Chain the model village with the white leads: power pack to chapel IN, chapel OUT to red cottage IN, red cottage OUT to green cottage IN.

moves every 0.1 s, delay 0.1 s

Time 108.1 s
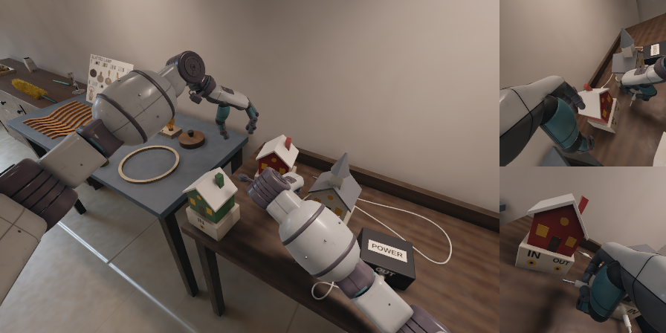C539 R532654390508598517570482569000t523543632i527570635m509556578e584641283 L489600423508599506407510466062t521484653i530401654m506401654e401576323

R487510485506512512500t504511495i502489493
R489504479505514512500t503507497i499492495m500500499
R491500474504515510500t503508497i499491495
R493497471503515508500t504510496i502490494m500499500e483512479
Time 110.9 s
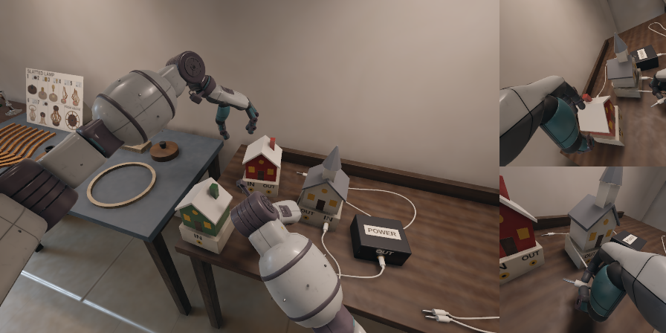C539 R523656370490594533595500531000t525543632i527570635m509556578e568653264 L489601423508599506407510466062t521484653i530401654m506401654e401576323

B512539461
B512539460
B512539460
B512540461
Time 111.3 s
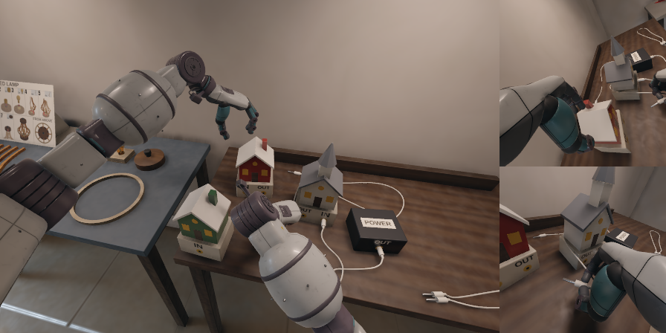C539 R523656370490594533595500531000t525543632i527570635m509556578e567653263 L489601423508599506407510466062t521484653i530401654m506401654e401576325

B512539461
B512538462
B512538463
B511537464
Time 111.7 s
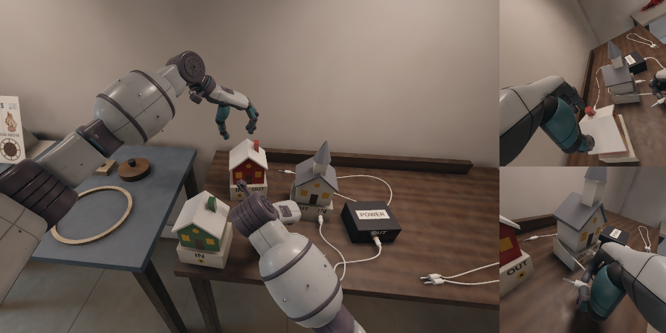C539 R523656370490594533595499531000t525543632i527570635m509556578e567653264 L489601423508599506407510466062t521484653i530401654m506401654e401576325

B510535465
B510533466
B510531468
B509530471
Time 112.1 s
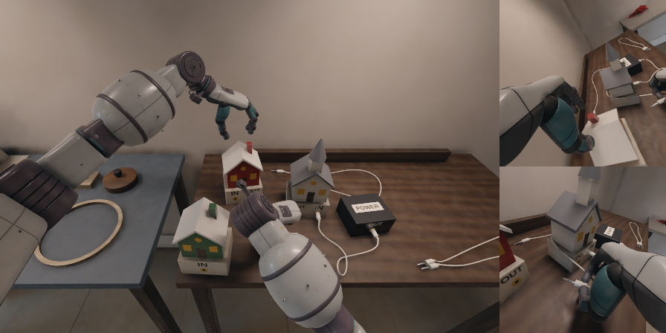C539 R523656370490594533595499531000t525543632i527570635m509556578e569653264 L489601423508599506407510466062t521484653i530401654m506401654e401576323

B508527473
B507525475
B506522478
B505519481
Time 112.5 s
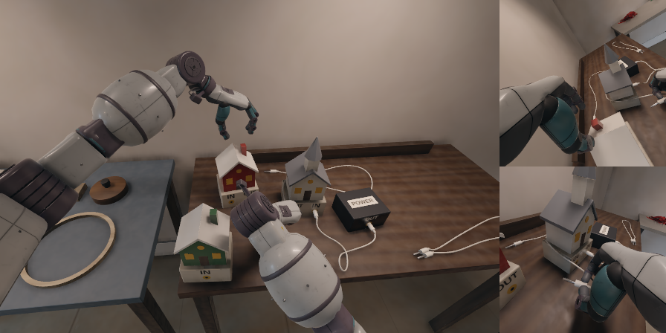C539 R523656370490594533595499531000t525543632i527570635m509556578e569653264 L489601423508599506407510466062t521484653i530401654m506401654e401576323

B505516484
B504514487
B503511490
B502507493
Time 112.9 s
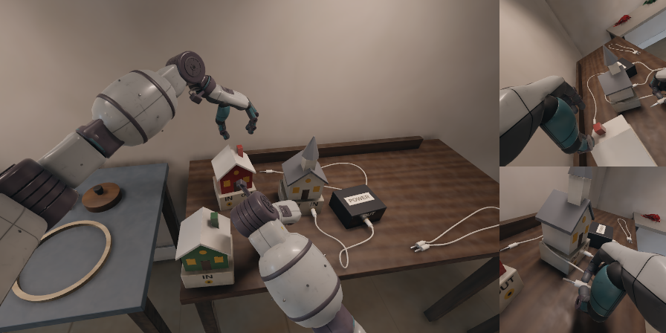C539 R523656370490594533595499531000t525543632i527570635m509556578e569653264 L489601423508599506407510466062t521484653i530401654m506401654e401576323

hold
hold
hold
R506501498501501501500 L513501498500502501500t500496500i500503500m500503500
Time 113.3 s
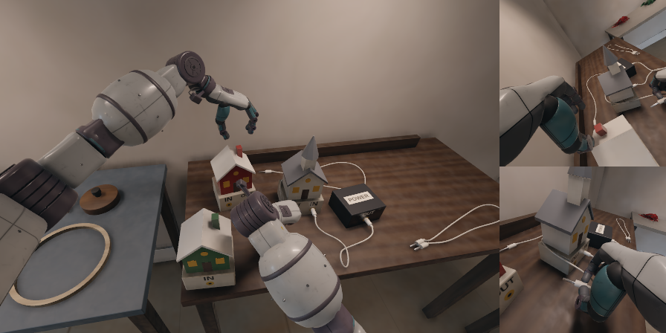C539 R523656370490594533595499531000t525543632i527570635m509556578e569653264 L489601423508599506407510466062t521484653i530401654m506401654e401576323

R510502496502503501500 L524502496499503501500t500495500i500505500m500504500
R515504495503504501500 L536503494498504501500t500499500i500500501m500500501
R518504495503505502500t500509497 L542502493499505502500t501492499i500505499m500502500
R520504494502506501500 L549503491499506502500t500499500i500501500m500501500
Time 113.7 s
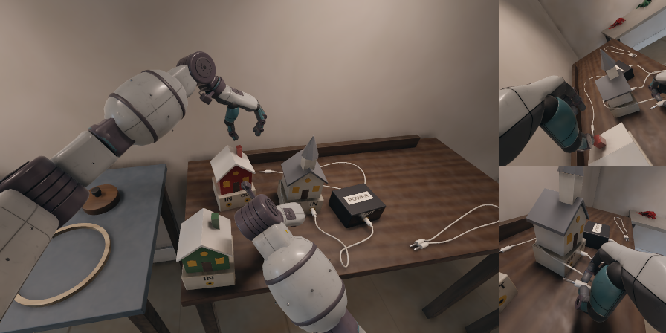C539 R527657369490593536596500528000t525543632i527570635m509556578e571654261 L498601422508600504405509469055t521480653i530405655m506404654e407576325

R521503493501507500500e508501491 L552504490499507502500t500496500i500504500e535494512
R521503493499507500500e507500495 L552505490499507502500t500489499i500508499m500505499
R520502495498508500500 L552505491499507503500t500501500i500499500m500501500
R517505498497507499500 L552507490499506503500i500497500
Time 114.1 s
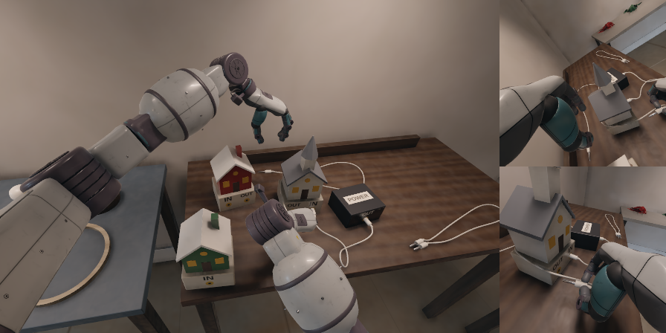C539 R535658367492592538598501518000t523543633i527570635m509556578e574655256 L519603418505600502402505479048t522475653i530408655m506406654e421574330

R513508502497506499500 L551508490499506502500
R508511505498504499500 L543513491500506502500
R503513507499502499500 L534520493500505502500
R501512507t502510496i502490495 L520524495
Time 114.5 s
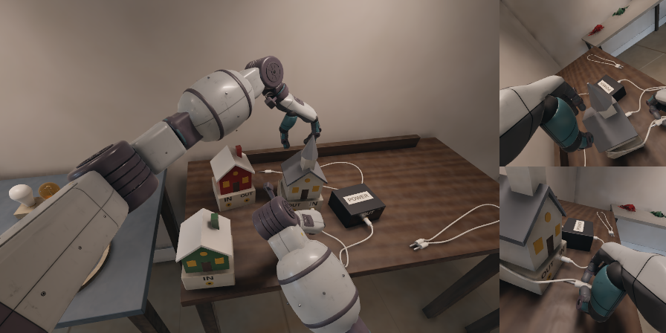C539 R541662367496594535600500510000t523543633i527570635m509556578e572655256 L540607414501600500401501488052t522478653i530406654m506406654e439573333

R500510506t502512495i502488494 L508523498
R499506504t502511495i502489494 L501514500e500504499
Rt502510496i502490495
hold
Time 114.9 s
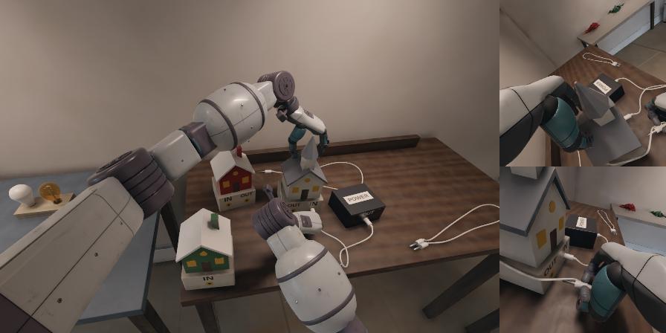C539 R542666369497594535600500509000t523543633i527570635m509556578e572655257 L546616413500600500401500490052t521478653i530406654m506406654e444576332

Rt502509496
hold
L500500500
hold
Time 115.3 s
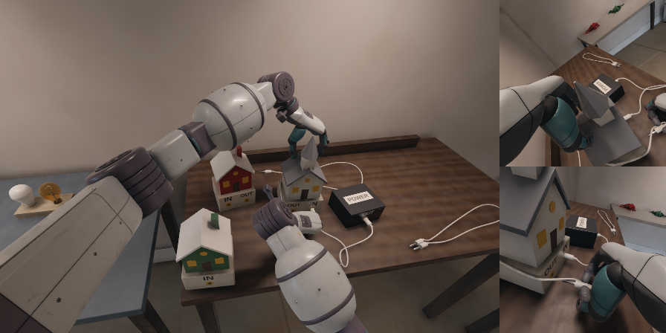C539 R541666370497594535600500509000t523543633i527570636m509556578e572655257 L546616413500600500401500490052t521478653i530406654m506406654e444576333

hold
R500499502500503501500 L500500500
R499499504500506501500e493499508 L499500501500501500500
R498499506500507500500 L499501501
R498499506500506499500 L499501501
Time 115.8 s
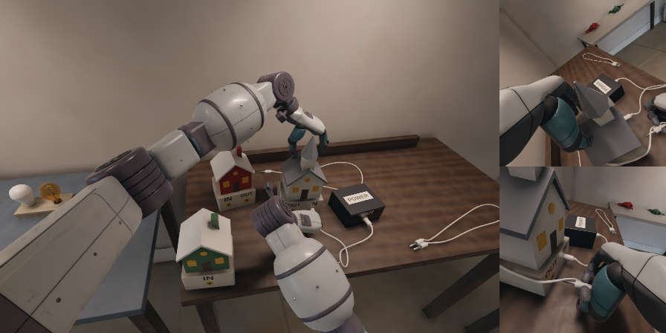C539 R541666371498594535600501505000t523543633i527570636m509556578e570655259 L546616413500600500400500490052t521478653i530406654m506406654e444576333

R498499506 L499502501
R499499505 L499501501
R500500505 L500502500
R500500506 L500502500
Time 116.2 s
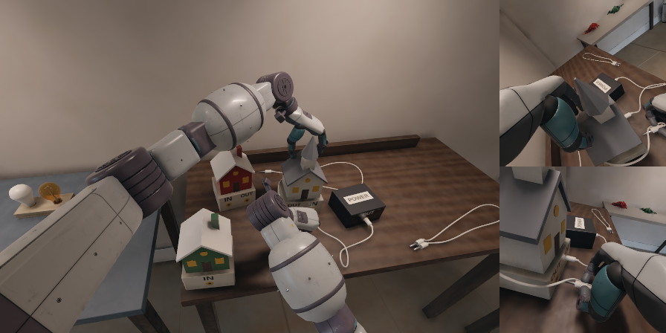C539 R541665373500594535600500500000t523543633i527570636m509556578e567654262 L545617413500600500400500491052t521478653i530406654m506406654e444576333

R500500506 L499502501
R499500506 L499502501
R499500506 L500503500
R499500506
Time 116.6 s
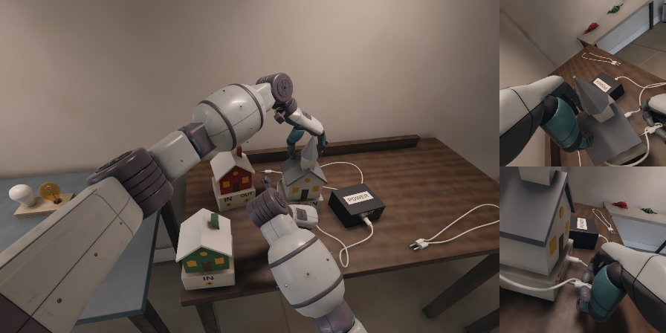C539 R541665375500594535600500500000t523543633i527570636m509556578e566654263 L545618413500600500400500491052t521478653i530406654m506406654e444576333

R500500506 L500501500
R500500505
R499500505
R499500505
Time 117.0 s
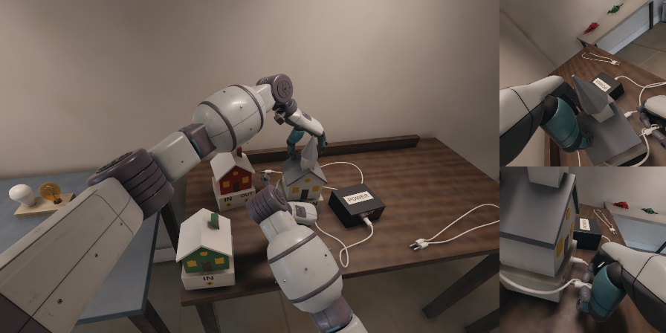C539 R541665378500594535600500500000t523543633i527570636m509556578e565653265 L545618413500600500400500491052t521478653i530406654m506406654e444577332

R500500504
Rt503510496
Rt503512495i502488494
Rt504514493i503486492
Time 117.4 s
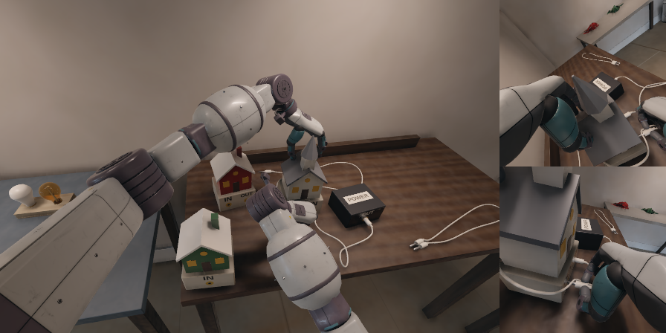C539 R540665379500594535600500500000t523543633i527570636m509556578e565653266 L545618414500600500400500491052t521478653i530406654m506406654e444577333

Rt504516493i504484491
Rt504518491i503482489
Rt504520490i503480488 L500501501
hold
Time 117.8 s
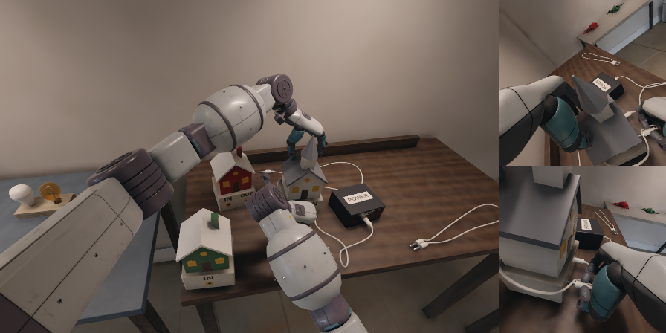C539 R540665379500593535600500500000t523544633i527570636m509556578e565653266 L545618414500600500400500491052t521478653i530406654m506406654e444577333

hold
hold
R500500503 L500509501t500497500i500503500m500502500
R500500504499499500500 L501516500t500496500i500502500m500501500
R500500505 L501519500t501488499i500507499m500503500
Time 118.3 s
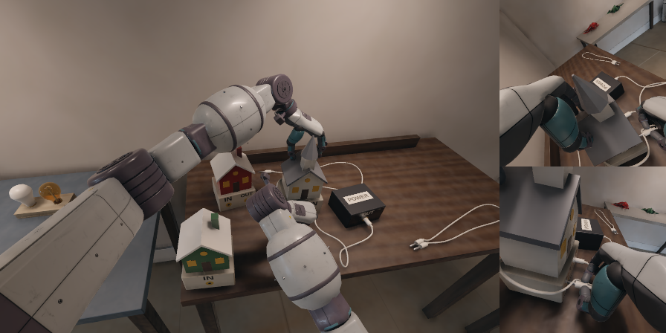C539 R540665380500593535600500500000t522544633i527570636m509556578e565653267 L545619414500600500400500491051t521478653i530406654m506406654e445577333

R500501508499499500500 L501522501t501492500i500503500m500502500
R499501514 L500522501t501493500i500502500
R499501522e498496516 L500522502m500502500
R498500526
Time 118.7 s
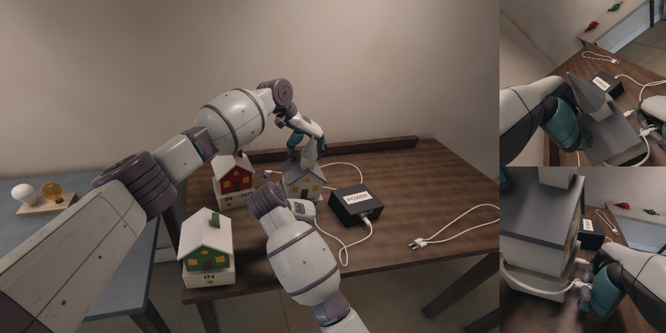C539 R541666383500594534600500501000t522544633i527570637m509556578e565652270 L545621415500600502400500490051t520478653i530408654m506405654e446578334

R498499526
R499499520
hold
hold
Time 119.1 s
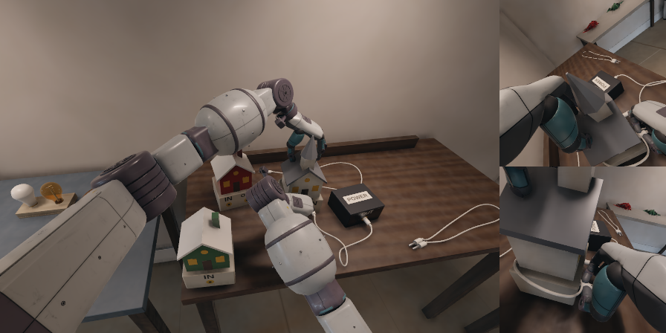C539 R540666388500594534600500501000t519545632i527570637m509556578e563651275 L545620415499600502400499490052t519479652i529408654m505405654e446578334

hold
R500499510
R501499505500499500500
R501500503
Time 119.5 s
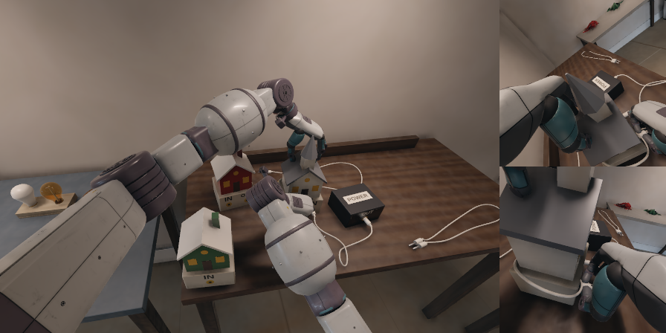C539 R540666388500594535600500501000t519545632i527570637m509556578e563651274 L545620415499600502400499490052t518479652i529408654m505405654e446578334

R501500501t507520490i505479486
R501500500
R501500500
hold
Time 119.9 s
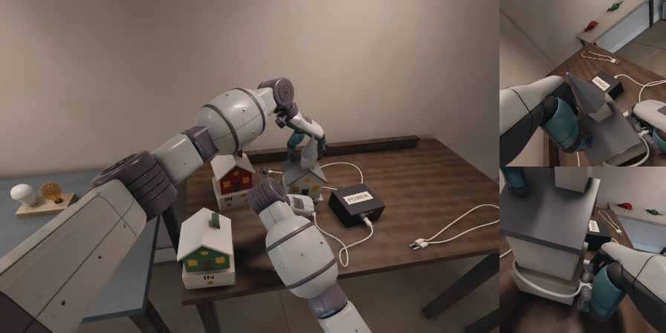C539 R540666386500594535600500502000t521544633i527570637m509556578e564651272 L546620414499600501400499491052t519479652i530408654m506405654e446578333

hold
R501500500t505518490i504482488m500499502 L499513502t501496500i500501500m500501500
Rt504507495i502493493m500499506 L499506502t501500500i500501500m500501500
R501499500t503495500i500507497m500499508 L500502502t500501500i500499500m500499500
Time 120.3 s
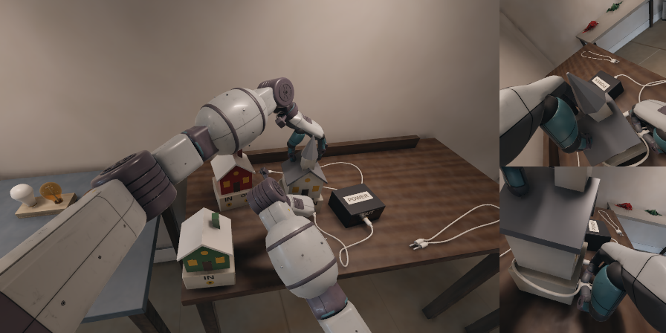C539 R540666386500594534600500502000t522544633i527570637m509556578e564651272 L546620414499600501400499491052t519479652i530407655m506404654e446578333

R501499499t502490502i498512499m500497511 L500498502t500501500
R501499498t502489503i498514500m500499509 L500493501t499501500i500498500m500498500
R501500497t500492500i498508501m500500507 L500489501t499502500i500498500m500498500
R500500495t500498499i500502500 L499485501t500502500i500495500m500498500
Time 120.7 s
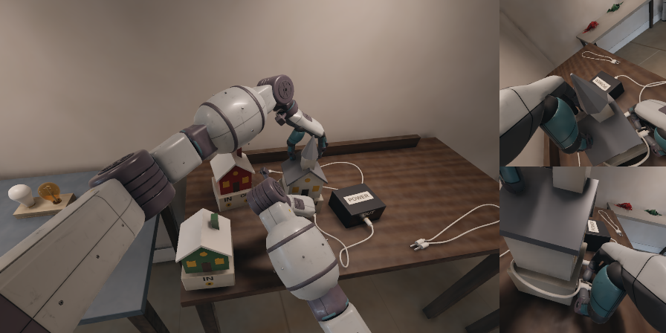C539 R540665384499594535600500502010t524536634i526580635m509553590e564651270 L545618413499600501400499491054t520480652i530406655m506404654e445577332

R500498493m500501501 L499482500t501502501
R501494492e505500498 L500479500t502502501e498486503
R501490492 L500478501
R501487492 L500479501
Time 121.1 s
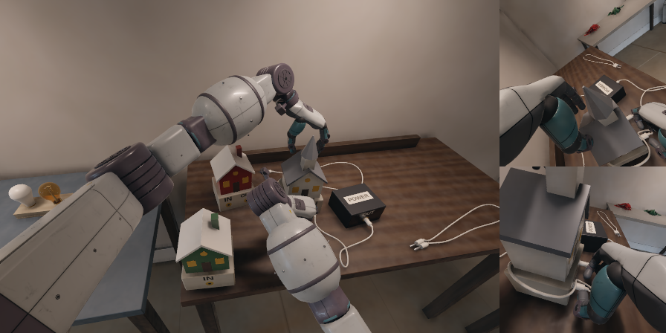C539 R540663382500594535600500502014t524534633i526582635m509554593e565652269 L545610414500600501400500491060t520482653i530402655m506402654e445573334

R500485490e490503494 L500483500
R501482488e476507487 L500486501
R500481486e469508484 L499490501
R501482486e471506486 L499497500
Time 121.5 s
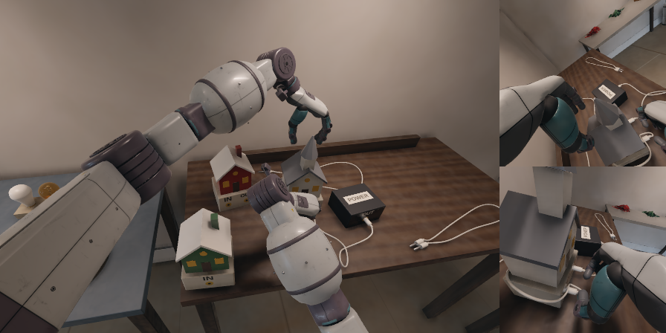C539 R541655378499594535600500502014t524534633i526582635m509554593e561653267 L545601414500600501400500491061t521483653i530402655m506402654e444568335

R502484488e476504489 L500500500
R502492493e486502493
hold
R500502500
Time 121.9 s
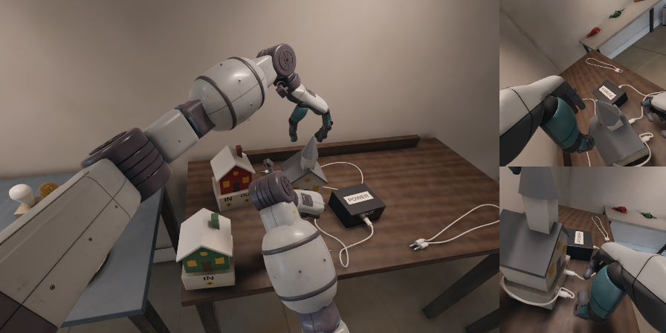C539 R541648374499594535600500502014t524534633i526582635m509554593e551655262 L545600414500600501400500491061t521483653i530402655m506402654e445567335

hold
hold
hold
hold
R500502499 L500502499
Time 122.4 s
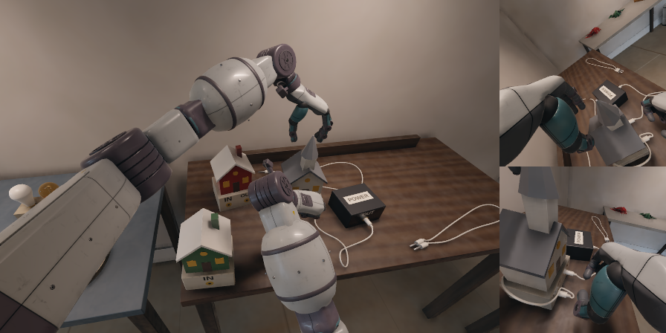C539 R541648373500594535600500502014t524534633i526582635m509554593e551655262 L545600414500600500400500491061t521483653i530402655m506402654e445567335

hold
hold
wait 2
B500499501
B499496505
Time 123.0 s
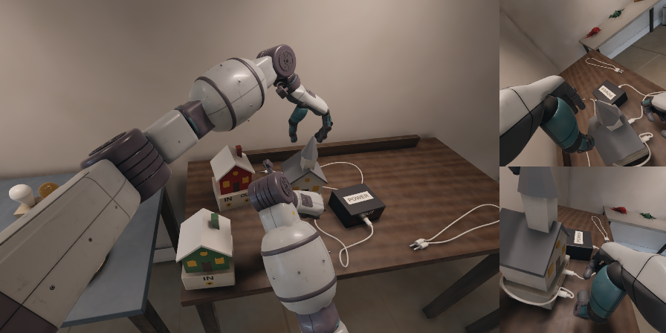C539 R541649373500594535600500502014t524534633i526582635m509554593e551655262 L545600414500600500400500491061t521483653i530402655m506402654e445567335

R500500500 B497492509
B496489513
B495485516
B494482520
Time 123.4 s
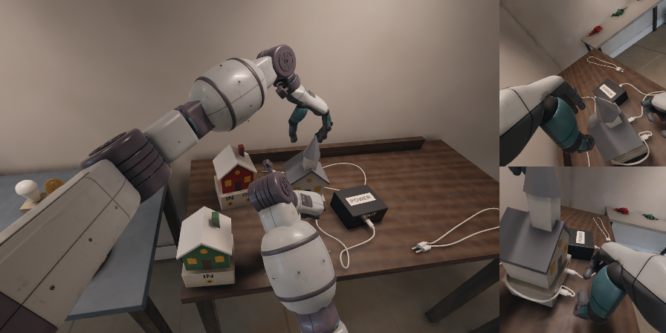C539 R541649373500594534600500502014t524534633i526582635m509554593e551655262 L545600414500600500400500491061t521483653i530402655m506402654e445567335

B494479523
B493477527
B492474530
R500501500 B491471532
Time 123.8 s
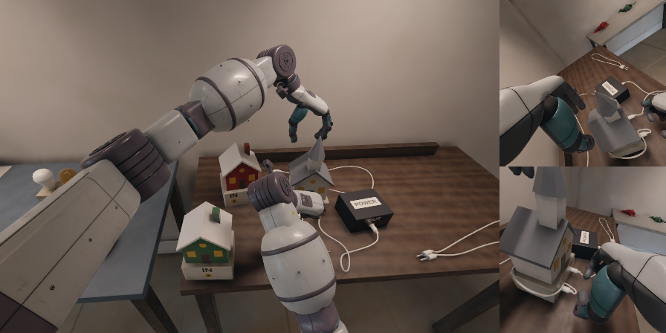C539 R541649373500594534600500502014t524534633i526582635m509554593e550655262 L545600414500600500400500491061t521483653i530402655m506402654e445567336

B490469534
B490467537
B490465539
B489463541
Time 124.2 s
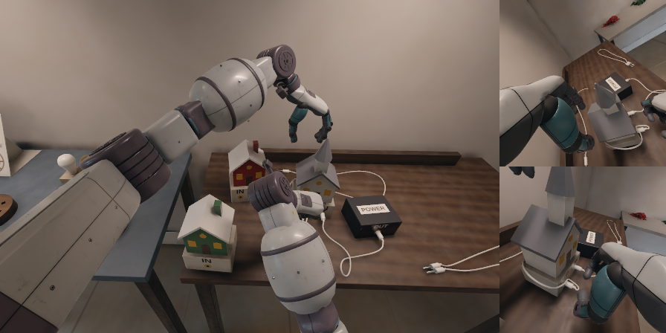C539 R541649373500594535600500502014t524534633i526582635m509554593e550655262 L545600414500600500400500491061t521483653i530402655m506402654e444568337

L500501501 B489462542
B489461544
B488461545
B488460545
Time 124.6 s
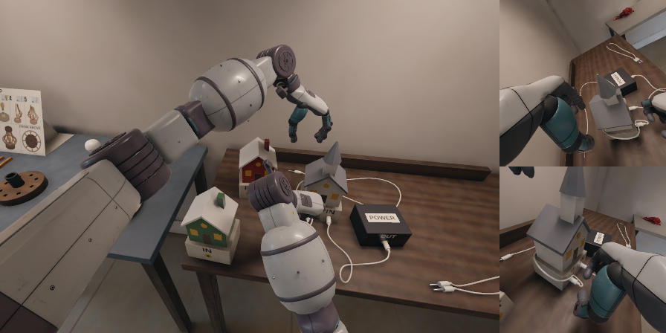C539 R541649373500594534600500502014t524534633i526582635m509554593e550655262 L545600414500600500400500491061t521483653i530402655m506402654e444568337

B488459545
B488459545
B488460545
B489461544
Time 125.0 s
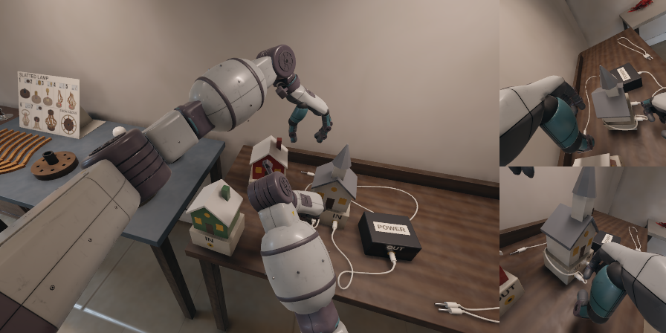C539 R541649373500594534600500502014t524534633i526582635m509554593e549655262 L545600414500600500400500491061t521483653i530402655m506402654e444568337

B489462543
B489463542
B489464540
B490466538
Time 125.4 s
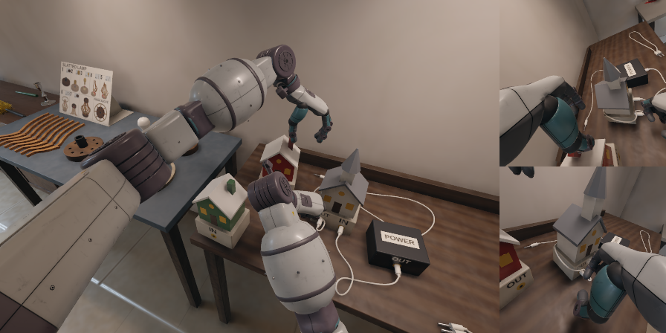C539 R541649373500594534600500502014t524534633i526582635m509554593e550655262 L545600414500600500400500491061t521483653i530402655m506402654e444568336

B491468536
B491470533
B491472531
B492475528
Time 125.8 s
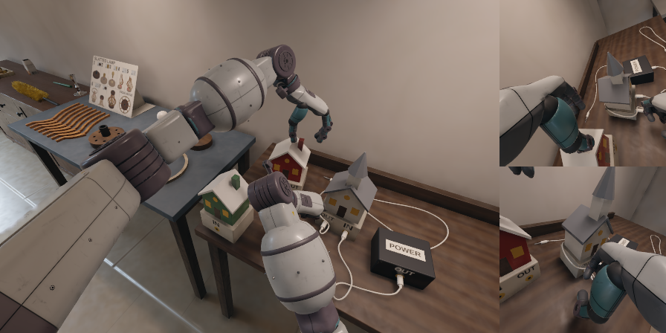C539 R541649373500594534600500502014t524534633i526582635m509554593e550655262 L545600414500600500400500491061t521483653i530402655m506402654e444568336

B493478525
B494481521
B495484518
B496487515
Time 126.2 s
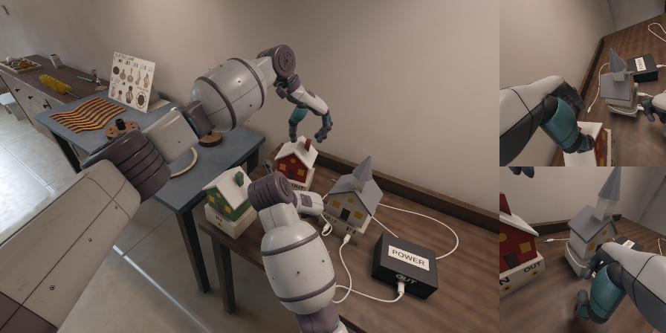C539 R541649373500594534600500502014t524534633i526582635m509554593e550655262 L545600414500600500400500491061t521483653i530402655m506402654e444568336

B497490511
B498494507
B499497504
hold
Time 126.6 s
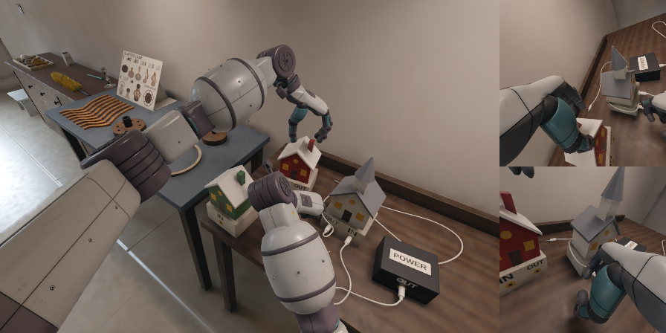C539 R541649373500594534600500502014t524534633i526582635m509554593e551655262 L545600414500600500400500491061t521483653i530402655m506402654e444568335

hold
hold
hold
R506491509500495500500t500499500i500501500 L497499502501496499500
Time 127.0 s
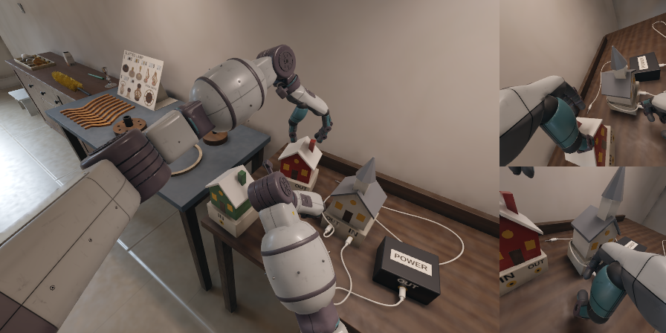C539 R541649373500594534600500502014t524534633i526582635m509554593e551655262 L545600414500600500400500491061t521483653i530402655m506402654e445567335

R511481519500490500500t500498500i499502500 L493499504502492498500
R516473526500487501500 L489499506502489497500
R518470530500484501500e525490525 L488499506502487496500
R522467532501482501500i500501500e530488527 L486499507503485496500
